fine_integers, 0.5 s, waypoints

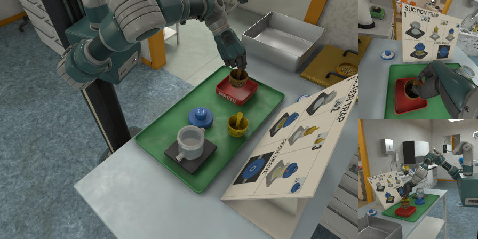R 511 140 134, 26 25 -93, 70 -72 0, 5, tips 15 33 124, 15 61 126, 7 45 63, -11 43 56, -22 42 51. Camera 630 -552 662, -30 56 -77, 90 44 -4
51095,13980,13416,-27403,-11108,-5201,526,1501,3277,12426,1541,6083,12567,663,4523,6270,-1051,4308,5564,-2216,4186,5053

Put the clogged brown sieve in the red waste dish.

51102,13999,11402,-27404,-11113,-5203,0,1587,4114,12213,1659,5349,12337,658,4532,6273,-1026,4250,5580,-2145,4104,5092
